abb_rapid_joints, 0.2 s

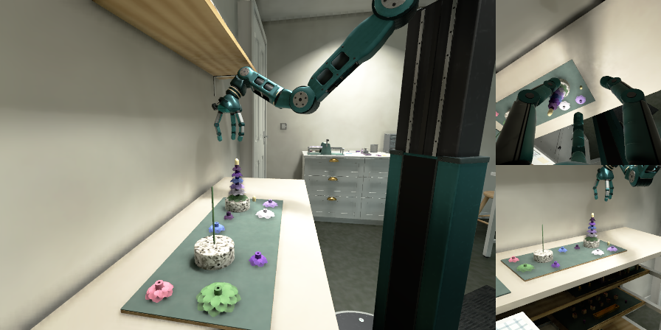R joints 46 40 81 31 -93 136, 491 -342 1106, 1 -1 -100, -99 -13 -1, 77, tips 0 -43 160, 43 25 158, -43 25 158. Torso joints 836. Camera 628 578 1149, -22 -96 -18, -97 22 -1
MoveAbsJ [45.8,39.7,81.4,31.3,-93.5,136.1], vmax, fine, tool0;
g_MoveTo 77.4;
Set_thumb [0.0,-42.7,159.6];
Set_index [42.6,24.6,158.2];
Set_middle [-42.6,24.6,158.2];
Set_torso [836.1];

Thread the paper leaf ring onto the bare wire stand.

MoveAbsJ [45.9,39.8,81.4,31.3,-93.4,136.1], vmax, fine, tool0;
g_MoveTo 51.0;
Set_thumb [0.0,-34.0,157.0];
Set_index [26.6,15.6,155.6];
Set_middle [-26.6,15.6,155.6];
